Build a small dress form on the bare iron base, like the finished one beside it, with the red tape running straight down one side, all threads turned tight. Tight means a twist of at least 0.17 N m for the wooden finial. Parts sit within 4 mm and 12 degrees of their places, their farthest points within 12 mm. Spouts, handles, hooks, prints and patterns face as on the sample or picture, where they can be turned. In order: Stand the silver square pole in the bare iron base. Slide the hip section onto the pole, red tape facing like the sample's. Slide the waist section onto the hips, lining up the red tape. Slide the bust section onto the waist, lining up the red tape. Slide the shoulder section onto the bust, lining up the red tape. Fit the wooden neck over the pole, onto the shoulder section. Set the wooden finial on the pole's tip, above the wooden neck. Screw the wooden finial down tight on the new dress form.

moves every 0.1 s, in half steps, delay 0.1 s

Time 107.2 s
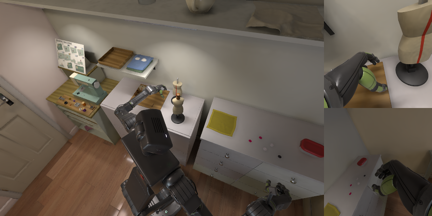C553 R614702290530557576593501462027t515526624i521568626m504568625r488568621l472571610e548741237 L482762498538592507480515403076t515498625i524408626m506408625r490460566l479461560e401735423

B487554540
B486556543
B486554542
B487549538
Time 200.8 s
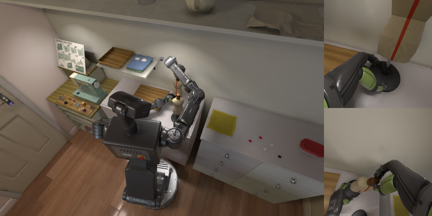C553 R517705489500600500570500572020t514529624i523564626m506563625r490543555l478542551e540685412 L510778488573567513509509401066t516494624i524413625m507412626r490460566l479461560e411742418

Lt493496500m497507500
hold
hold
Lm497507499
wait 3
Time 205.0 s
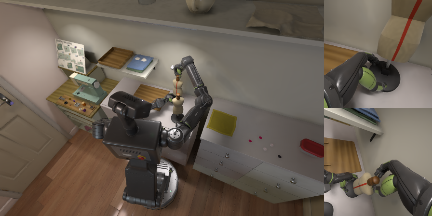C553 R517705489499600500446500584030t514524624i524570626m506569625r490540560l478539555e549689406 L510778488573567513509509401066t516494624i524413625m506413625r490460566l479461560e411742418

R497496500500422500500r500501503l500500503
R499498499501446499500r500500502
R497498497501478499500r500500502l500500502
R500500497
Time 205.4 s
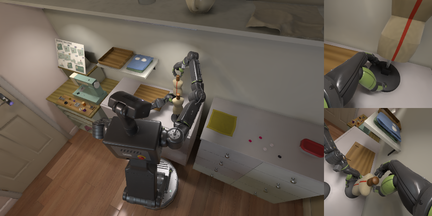C553 R517705490499600500414499552030t515525624i524570626m506569625r490541564l478539558e541685411 L510778488573567513509509401066t516494624i524413625m506413625r490460566l479461560e411742418

Rr500499501
Rr500499501
R497498500500500500500
Lt493497499
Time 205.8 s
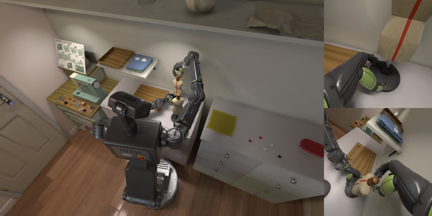C553 R517705490499600500414499550030t515525624i524570626m506569625r490540566l478539559e540685411 L510778488573567513509509401066t516493624i524413625m506412625r490460566l479461560e411742418

hold
hold
Lm498506501
hold
hold
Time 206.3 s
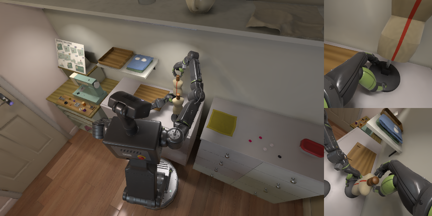C553 R517705490499600500414499550030t515525624i524570626m506569625r490540566l478539559e540685412 L510778488573567513509510401066t516494624i524413625m507412626r490460566l479461560e411742418

Lt493496500m498506500
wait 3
Lm497506499
hold
Lt493495500
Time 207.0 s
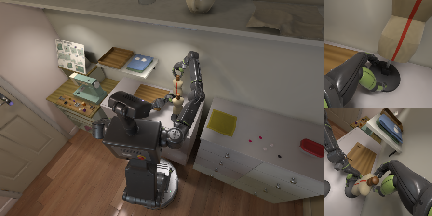C553 R517705490499600500414499550030t515525624i524570626m506569625r490540566l478539559e540685412 L510778488573567513509509401066t516494624i524413625m507413626r490460566l479461560e411742418

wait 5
Lt493496499
Lm498506499
hold
hold
hold
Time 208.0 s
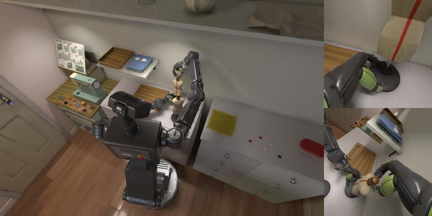C553 R517705490499600500414499550030t515525624i524570626m506569625r490540566l478539559e540685412 L510778488573567513509509401066t516494624i524413625m506412625r490460566l479461560e411742418

Lm498506500
hold
hold
Lt493496500
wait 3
Lm498507500
hold
hold
R497500497500504500500t500505500i500494500m500495500
R497500497500512500500
R497500497500534500500t500505500i500494500m500495500 Lm498507500
R500500497500558500500t500501500i500498500m500500499
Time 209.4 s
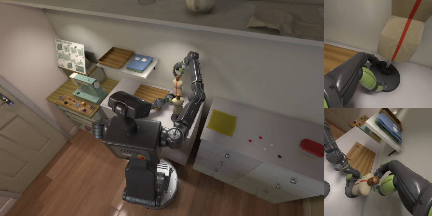C553 R517705490499600500416499554023t515527625i524566626m506565625r490540566l478539559e541686411 L510778488573567513509509401066t516494625i524413625m506412625r490460566l479461560e411742418

R500500497500580500500t501508498i499495499m500498499r500500499l501500499e550518470
R497500497500594500500t502515495i499492497m500495497r500500497l501500497
R496500496500602500500t503519494i498490496m500492497 Lt493497499
R496498499500604500500r500500497l501500497 Lm498507500
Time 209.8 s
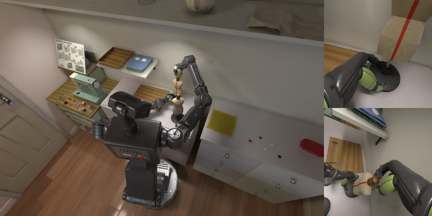C553 R517705489500600500456500590020t514529624i524565626m506564624r490540565l479539558e551690405 L510778488573567513509509401066t516493625i524413625m506412625r490460566l479461560e411742418

R496498499500604500500i498489497m499492498r500500497
R494498500500604500500r500500497l500500498
R496496499500604500500r500500497l500500498e451474536
R497496497500596500500
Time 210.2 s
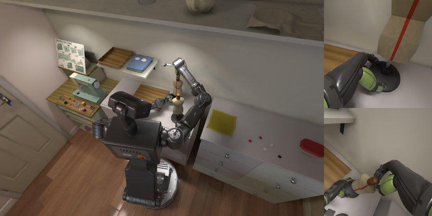C553 R517706489499600500530500595019t514530624i524564626m506563625r490540561l479540555e549687406 L510778488573567513509510401066t516494624i524413625m506413625r490460566l479461560e411742418

R499496499500562497500r500501497l500501498 Lt493496500
hold
R500496497500504500500t503515496i498491497m500494498l500501498
Rt503513497i499492498m500496499r499501499 Lt493495500
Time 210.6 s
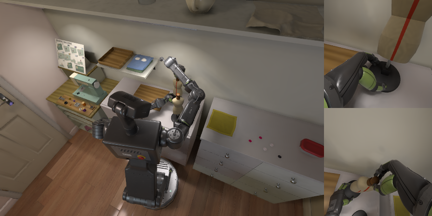C553 R517706489500600500570500572019t514529624i524564626m506563625r490540558l479540553e540684411 L510778488573567513509509401066t516494624i524413625m506413625r490460566l479461560e411742418

Rm500496498l500501499
Rr500501499
Rr500501499 Lm498506500
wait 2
Lm497506500
hold
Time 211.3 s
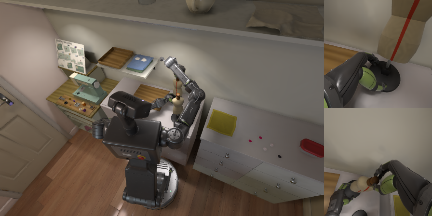C553 R517706489499600500570500572020t515529624i525565626m506563625r490542556l478542551e541684411 L510778488573567513509510401066t516494625i524413625m506413626r490460566l479461560e411742418

hold
Lt493496499
hold
Lm498506499
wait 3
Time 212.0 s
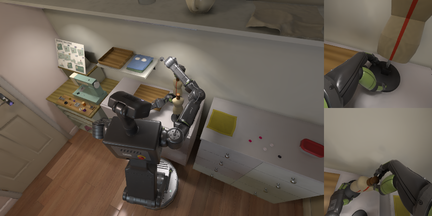C553 R517706489499600500570500572020t515529624i525565626m506563625r490542556l478542551e541684411 L510778488573567513509509401066t516494624i524413625m506413625r490460566l479461560e411742418

hold
Lt493496500
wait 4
Lm498505500
hold
hold
Ri498491497r500501499
hold
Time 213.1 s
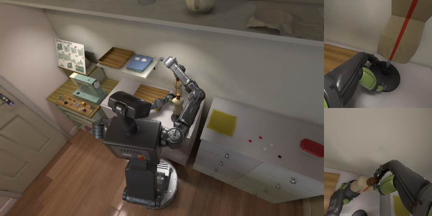C553 R517706489499600500570500572020t515529624i524565626m506563625r490542556l478542551e541684411 L510778488573567513509509401066t516494625i524413625m506413625r490460566l479461560e411742418

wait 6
Lm498506500
Lt493497499m498506501
hold
hold
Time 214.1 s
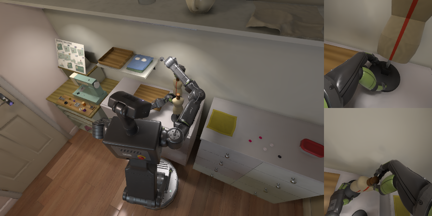C553 R517706489499600500570500572020t515529624i524564626m506563625r490543556l478542551e541684411 L510778488573567513509509401066t516494624i524413625m506412625r490460566l479461560e411742418

Lm497506500
R497498500500494500500t502508498i499494498m500497499 Lt493497500
R497498500500480500500t500501500i500499500m500499500
R500498500500456500500t500498500i500502500m500502500
